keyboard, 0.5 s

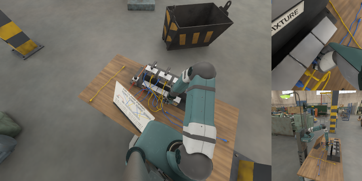R 275 931 372, -51 80 30, 67 60 -44, 8, tips 11 35 123, 21 59 125, 4 57 126. Base. Head 34 63. Camera 1811, 0 89 46, 100 0 0

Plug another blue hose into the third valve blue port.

> a4 f2 s14 k1 x8
